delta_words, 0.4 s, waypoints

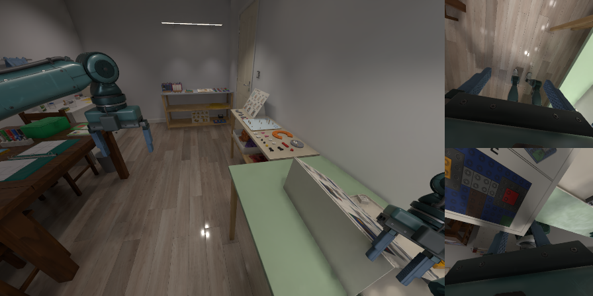R 364 389 150, -51 81 -29, 70 20 -68, 46. L -274 223 371, 0 100 0, 98 0 19, 110. Base. Camera 568, 0 51 86, 100 0 0

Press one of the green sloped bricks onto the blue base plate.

R right 5 down 1 away 2 tipaway 10 ccw 6 tipright 13 close 1 L right 0 B500500500
